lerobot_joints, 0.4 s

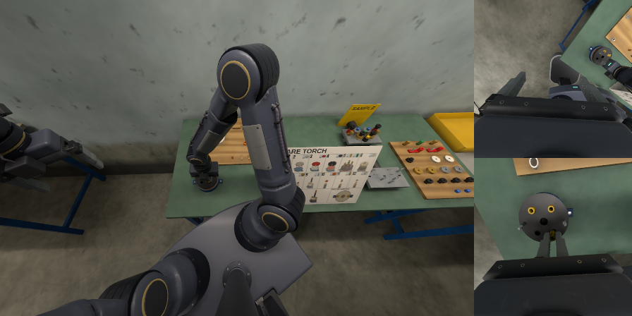R joints -26 40 -4 123 -35 29 85, 345 -76 97, 0 0 -100, -49 -87 0, 11. L joints -14 4 1 92 -19 89 16, 384 226 409, 0 0 -100, 0 -100 0, 110. Torso joints 587. Base. Head -32 59. Camera 30 -35 765, 44 -27 -86, -52 -85 0
{"right_j1.pos": -25.9, "right_j2.pos": 40.2, "right_j3.pos": -3.7, "right_j4.pos": 123.3, "right_j5.pos": -34.8, "right_j6.pos": 28.9, "right_j7.pos": 84.8, "right_grip.pos": 10, "left_j1.pos": -13.8, "left_j2.pos": 3.9, "left_j3.pos": 1.0, "left_j4.pos": 92.2, "left_j5.pos": -19.4, "left_j6.pos": 89.3, "left_j7.pos": 16.0, "left_grip.pos": 100, "t1.pos": 587.1, "forward.pos": 0.0, "left.pos": 0.0, "turn_left.pos": 0.0, "pan.pos": -31.6, "tilt.pos": 58.9}

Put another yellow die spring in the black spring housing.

{"right_j1.pos": -26.0, "right_j2.pos": 40.4, "right_j3.pos": -4.1, "right_j4.pos": 123.5, "right_j5.pos": -35.1, "right_j6.pos": 28.4, "right_j7.pos": 85.0, "right_grip.pos": 0, "left_j1.pos": -13.8, "left_j2.pos": 4.0, "left_j3.pos": 1.0, "left_j4.pos": 92.2, "left_j5.pos": -19.4, "left_j6.pos": 89.3, "left_j7.pos": 16.0, "left_grip.pos": 100, "t1.pos": 587.1, "forward.pos": 0.1, "left.pos": -0.1, "turn_left.pos": 0.0, "pan.pos": -31.5, "tilt.pos": 58.9}
